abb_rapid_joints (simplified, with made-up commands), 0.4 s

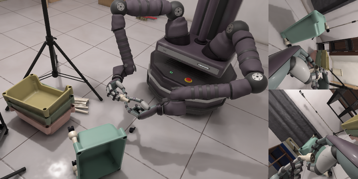R joints 39 70 16 111 -60 -69 51, 633 -144 272, 42 90 -11, 89 -39 21, 28, tips 16 23 139, 24 65 140, 6 65 140, -9 36 58, -23 35 52. L joints 42 90 54 98 -47 -6 65, 651 -91 287, 3 -99 11, -82 4 57, 3, tips 15 -28 139, 15 -54 141, 7 -37 66, -9 -37 57, -23 -35 52. Torso joints 6. Camera 1334 326 1024, -67 -38 -63, -57 82 11
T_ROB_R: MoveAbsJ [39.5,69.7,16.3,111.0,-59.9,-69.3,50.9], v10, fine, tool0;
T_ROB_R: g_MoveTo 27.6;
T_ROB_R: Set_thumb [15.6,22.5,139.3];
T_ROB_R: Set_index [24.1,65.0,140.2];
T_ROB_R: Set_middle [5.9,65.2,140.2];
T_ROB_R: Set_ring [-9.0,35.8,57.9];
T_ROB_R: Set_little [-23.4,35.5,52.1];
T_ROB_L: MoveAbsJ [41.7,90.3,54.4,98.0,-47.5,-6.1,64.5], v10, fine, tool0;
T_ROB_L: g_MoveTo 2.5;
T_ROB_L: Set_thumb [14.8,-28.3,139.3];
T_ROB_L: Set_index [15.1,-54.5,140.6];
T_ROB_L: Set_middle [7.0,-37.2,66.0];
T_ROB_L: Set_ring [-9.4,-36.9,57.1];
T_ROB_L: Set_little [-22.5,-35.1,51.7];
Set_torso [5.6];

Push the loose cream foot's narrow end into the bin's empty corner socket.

T_ROB_R: g_MoveTo 12.4;
T_ROB_R: Set_thumb [17.7,46.6,132.2];
T_ROB_R: Set_index [22.0,52.0,136.2];
T_ROB_R: Set_middle [6.3,53.3,135.2];
T_ROB_R: Set_ring [-9.0,37.0,57.2];
T_ROB_R: Set_little [-23.3,35.0,52.5];
T_ROB_L: g_MoveTo 9.7;
T_ROB_L: Set_thumb [14.7,-22.4,139.3];
T_ROB_L: Set_index [14.8,-60.6,140.9];
T_ROB_L: Set_middle [7.0,-37.2,65.9];
T_ROB_L: Set_ring [-9.3,-37.0,57.1];
